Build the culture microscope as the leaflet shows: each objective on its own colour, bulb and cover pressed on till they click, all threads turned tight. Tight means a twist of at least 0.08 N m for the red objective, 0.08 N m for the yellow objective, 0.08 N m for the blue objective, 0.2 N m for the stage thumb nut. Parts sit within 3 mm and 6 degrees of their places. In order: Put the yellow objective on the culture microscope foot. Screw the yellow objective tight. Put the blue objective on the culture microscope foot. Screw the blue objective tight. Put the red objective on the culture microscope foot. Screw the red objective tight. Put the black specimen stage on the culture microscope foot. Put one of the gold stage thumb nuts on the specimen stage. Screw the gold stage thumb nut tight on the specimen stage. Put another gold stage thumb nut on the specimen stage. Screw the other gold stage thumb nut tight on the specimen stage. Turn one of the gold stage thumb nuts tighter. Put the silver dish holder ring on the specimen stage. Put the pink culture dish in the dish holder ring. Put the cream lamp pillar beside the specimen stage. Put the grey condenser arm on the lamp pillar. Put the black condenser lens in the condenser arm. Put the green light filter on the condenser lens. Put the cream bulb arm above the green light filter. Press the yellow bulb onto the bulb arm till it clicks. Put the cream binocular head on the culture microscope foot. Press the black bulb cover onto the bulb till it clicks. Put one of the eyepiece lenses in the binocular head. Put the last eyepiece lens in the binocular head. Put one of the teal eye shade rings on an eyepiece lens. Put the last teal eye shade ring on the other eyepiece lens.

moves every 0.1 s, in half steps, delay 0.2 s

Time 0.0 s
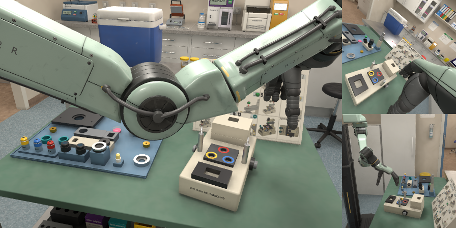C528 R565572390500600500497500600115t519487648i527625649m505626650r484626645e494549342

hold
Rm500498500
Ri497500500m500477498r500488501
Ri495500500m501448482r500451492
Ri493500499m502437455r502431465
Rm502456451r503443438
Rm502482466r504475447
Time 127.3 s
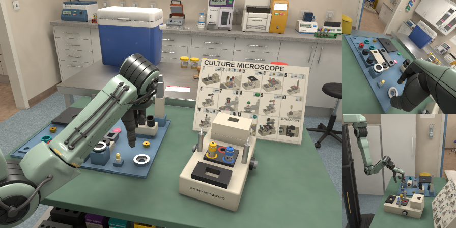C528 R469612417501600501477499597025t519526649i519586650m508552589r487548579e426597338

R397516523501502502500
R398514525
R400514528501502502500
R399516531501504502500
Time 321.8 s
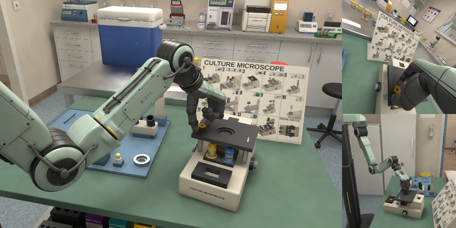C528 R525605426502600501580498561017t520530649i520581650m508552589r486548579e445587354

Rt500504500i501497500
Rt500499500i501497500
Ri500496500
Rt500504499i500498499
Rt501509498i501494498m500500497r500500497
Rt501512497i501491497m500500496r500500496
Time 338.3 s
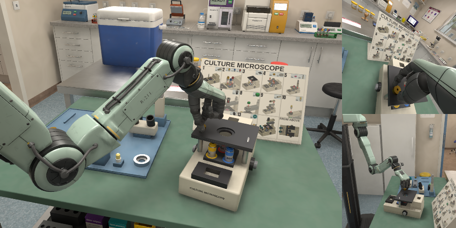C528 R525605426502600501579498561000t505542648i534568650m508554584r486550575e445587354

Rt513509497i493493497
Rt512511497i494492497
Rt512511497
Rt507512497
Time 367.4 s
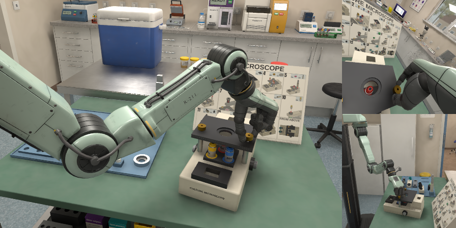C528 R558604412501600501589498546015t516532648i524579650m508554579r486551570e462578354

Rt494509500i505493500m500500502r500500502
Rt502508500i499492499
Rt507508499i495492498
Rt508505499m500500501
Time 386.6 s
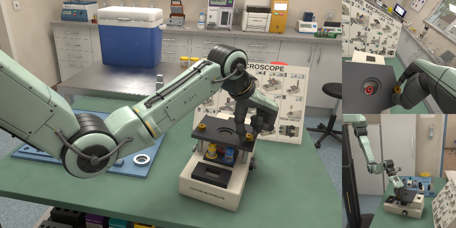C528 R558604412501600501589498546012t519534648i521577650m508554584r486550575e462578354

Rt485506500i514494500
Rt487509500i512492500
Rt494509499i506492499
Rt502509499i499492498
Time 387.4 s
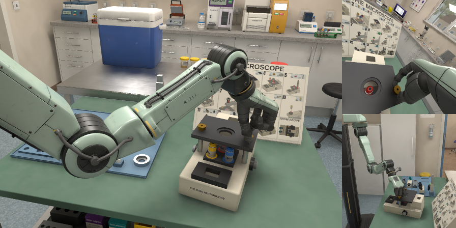C528 R558604412501600501589498545000t504544648i535568650m508554584r486550575e462578354

R500502500t508503500i495496498
Rt510503499i494497498
Rt511503499i493497498
Rt512504499i493496498
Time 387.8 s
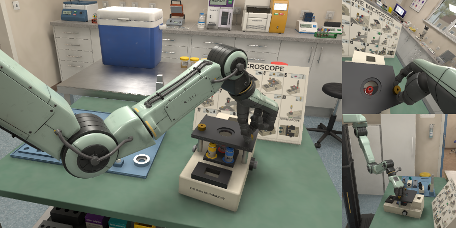C528 R558604412501600501589498546002t506541648i532570650m508554584r486550575e462578354

Rt511506498i494495498
Rt510507498i496494498
Rt506500500i497500500
Rt503498500i498502500
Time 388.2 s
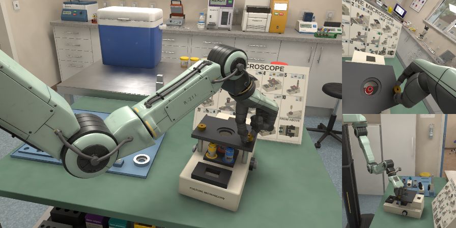C528 R558604412501600501589498546009t515536649i523574650m508554584r486550575e462578354

Rt502496500i500504500
Rt498497499i502503499
Rt492500500i508501500
Rt486504500i512496500
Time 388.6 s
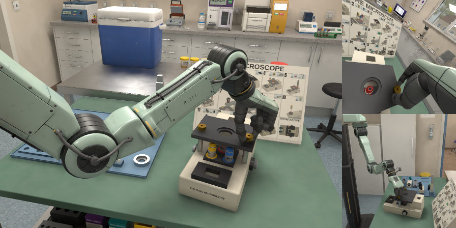C528 R558605412501600501589498545013t519533649i521577650m508554584r486550575e462578354

Rt486508500i514493500
Rt491509499i508492499
Rt499509499i502492499
Rt505508500i496492499
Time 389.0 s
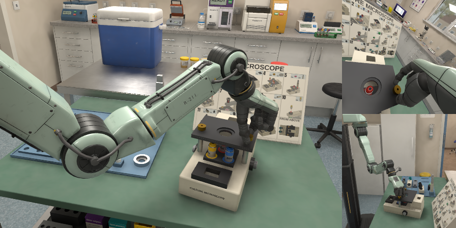C528 R558605412501600501589498545007t503538649i536573650m508554584r486550575e462578354

Rt507508500i495492499
Rt507504500i496495499
Ri496496498
Rt508503499i495496498
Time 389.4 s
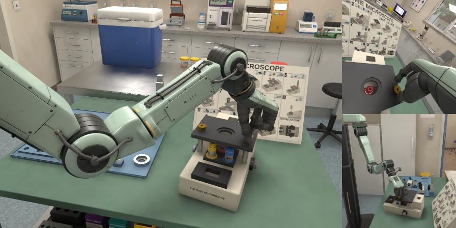C528 R558604412501600501589498545000t504544648i535568650m508554584r486550575e462578354

Rt510503499i495497498
Rt511503499i494497498
Rt512504499i494496498
Rt511505499i494495498
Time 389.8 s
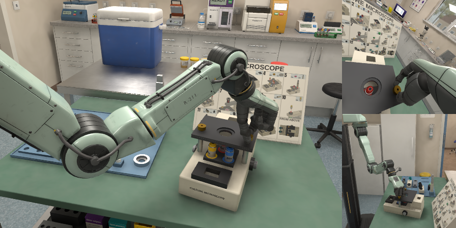C528 R558604412501600501589498546003t507540648i531571650m508554584r486550575e462578354

Rt510506498i495494498
Rt509508498
Rt504499499i497501499
Rt502497499i499504499
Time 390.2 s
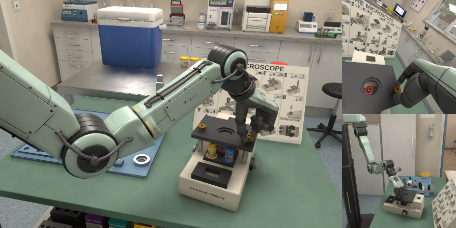C528 R558605412501600501589498546009t516536649i523574650m508554584r486550575e462578354

Rt500496500i500504500
Rt495498500i506502500
Rt488502500i511498500
Rt485507500i514494500
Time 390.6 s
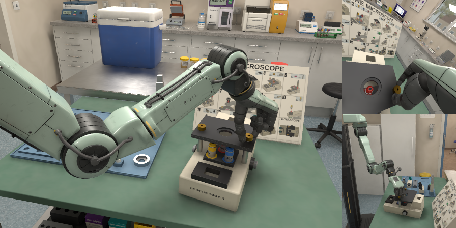C528 R558605412501600501589498545014t518532648i522578650m508554584r486550575e462578354

Rt488509500i511492500
Rt496509500i504492500
Rt503509500i498492499
Rt507508499i495492498
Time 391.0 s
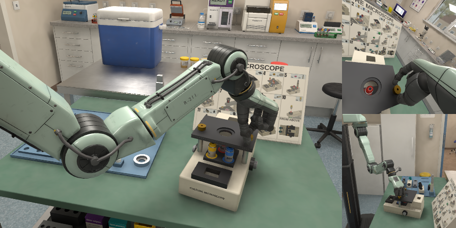C528 R558605412501600501589498545004t502539648i538571650m508554584r486550575e462578354

Rt507505500i495494499
Rt507504500i496495499
Rt508503499i496496498
Rt509503499i495497498
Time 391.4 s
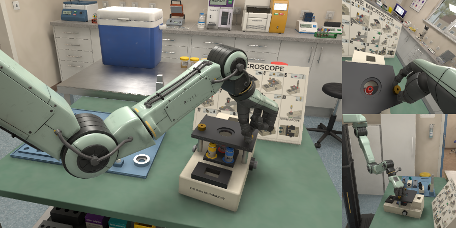C528 R558604412501600501589498545000t504543649i534568651m508554584r486550575e462578354

Rt510503499i494497498
Rt511504499i494496498
Rt512505498i494495497
Rt511506498i494494497
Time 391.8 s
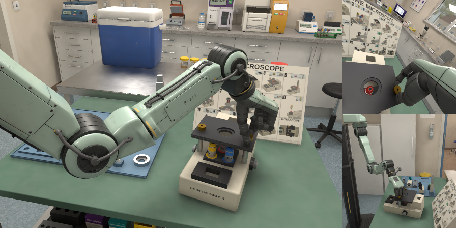C528 R558605412501600501589498546005t508539648i529572651m508554584r486550575e462578354

Rt509507498
Rt505500500i497500500
Rt503498500i499503500
Rt501496500i499504500
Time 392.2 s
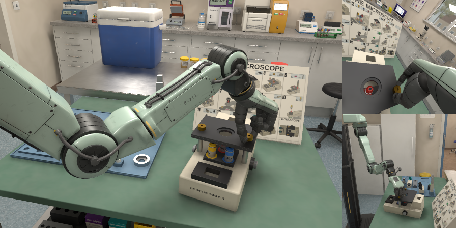C528 R558605412501600501589498546009t517536649i522574650m508554584r486550575e462578354

Rt497497500i503503500
Rt491500500i509500500
Rt486505500i514495500
Rt486509500i513492500
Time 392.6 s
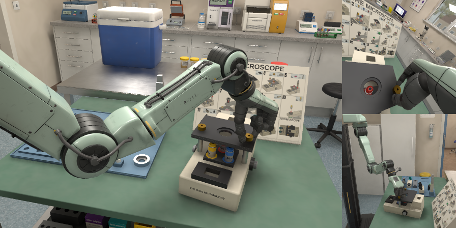C528 R558605412501600501589498545015t517532649i523578650m508554584r486550575e462578354

Rt492509499i507492499
Rt500509499i500492499
Rt506509499i495492498
Rt507508499i494493498
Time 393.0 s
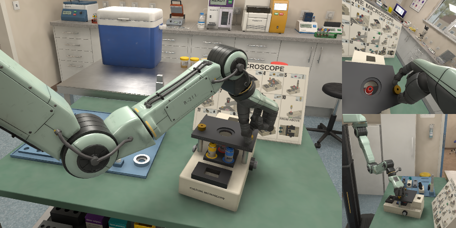C528 R558604412501600501589498545002t502541648i538570650m508554584r486550575e462578354

Rt507504500i496495499
Rt508503500i497496499
Rt509503499i496496498
Rt510503499i495497498
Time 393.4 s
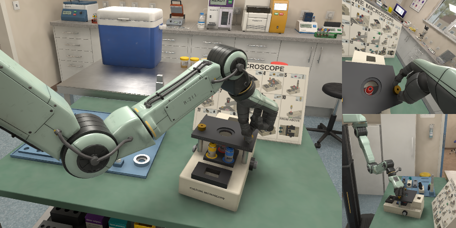C528 R558604412501600501589498545000t504543648i534568650m508554584r486550575e462578354

Rt511503499i494497498
Rt511504499i493496498
Rt511505499i493495498
Rt510507498i494494498
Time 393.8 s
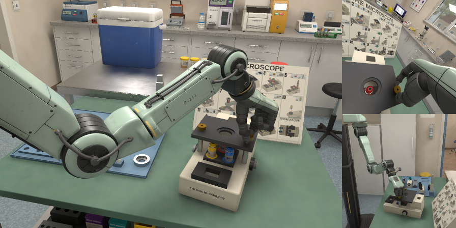C528 R558605412501600501589498546005t510539648i529572650m508554584r486550575e462578354

Rt509508498
Rt504499499i499502499
Rt502496500i500505500
Rt499497500i501504500
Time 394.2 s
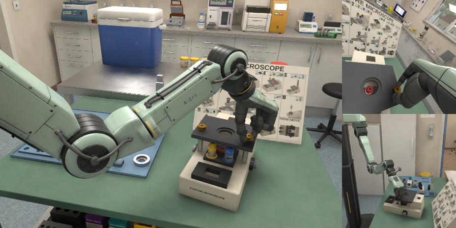C528 R558605412501600501589498546009t518536649i521575650m508554584r486550575e462578354

Rt493499500i506501500
Rt487503500i512497500
Rt485507500i514493500
Rt490509500i510492500
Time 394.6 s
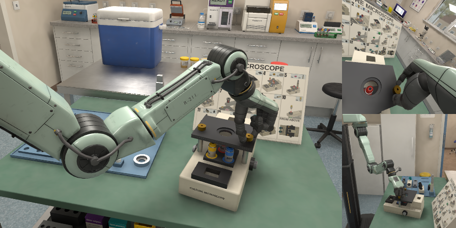C528 R558605412501600501589498545014t514533649i525578650m508554584r486550575e462578354

Rt497509499i503492499
Rt504509499i497492498
Rt507508499i495492498
Rt508504500i496495499
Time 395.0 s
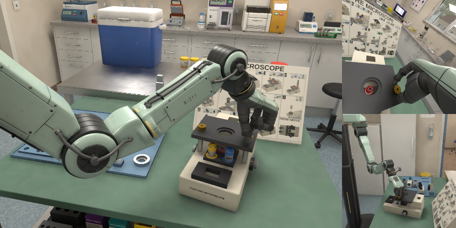C528 R558605412501600501589498545000t502543648i537569650m508554584r486550575e462578354

Ri496495499
Rt508503499i496496498
Rt509503499i495496498
Rt511503499i494497498
